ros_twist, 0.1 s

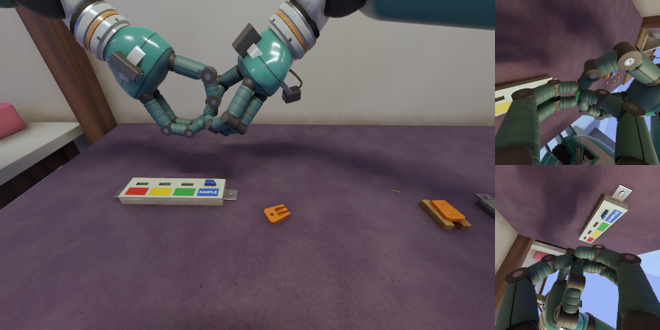R 478 60 120, -1 71 -71, -93 -26 -25, 8, tips 0 -15 129, 12 5 130, -12 15 131. L 475 59 121, -1 -72 -70, 1 -70 72, 1, tips 0 11 129, 12 -7 131, -12 -8 130. Base. Head 0 36. Camera 195 1 240, 81 0 -59, 0 -100 0

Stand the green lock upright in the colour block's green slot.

right_twist: {linear: {x: 0.000, y: 0.000, z: 0.000}, angular: {x: 0.00, y: 0.00, z: 0.00}}
right_gripper: {position: 0.000}
right_thumb: {thumb_x: 0.000, thumb_y: 0.000, thumb_z: 0.000}
right_index: {index_x: 0.000, index_y: 0.000, index_z: 0.000}
right_middle: {middle_x: 0.000, middle_y: 0.000, middle_z: 0.000}
left_twist: {linear: {x: 0.000, y: 0.000, z: 0.000}, angular: {x: 0.00, y: 0.00, z: 0.00}}
left_gripper: {position: 0.000}
left_thumb: {thumb_x: 0.000, thumb_y: 0.000, thumb_z: 0.000}
left_index: {index_x: 0.000, index_y: 0.000, index_z: 0.000}
left_middle: {middle_x: 0.000, middle_y: 0.000, middle_z: 0.000}
cmd_vel: {linear: {x: 0.000, y: 0.056}, angular: {z: 0.00}}
head: {pan: 0.00, tilt: 0.00}
